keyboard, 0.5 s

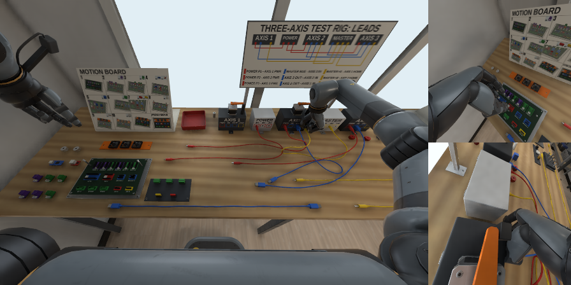R 455 525 516, -31 93 21, 86 36 -37, 0, tips 10 41 105, 25 56 109, 6 45 63, -14 43 56. L -399 273 299, 25 97 -1, 88 -23 -42, 20, tips 16 -28 124, 25 -65 124, 6 -65 124, -13 -41 66. Base. Camera 558, 0 78 63, 100 0 0

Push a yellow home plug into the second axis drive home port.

R> f3 B 0 0 -0.1
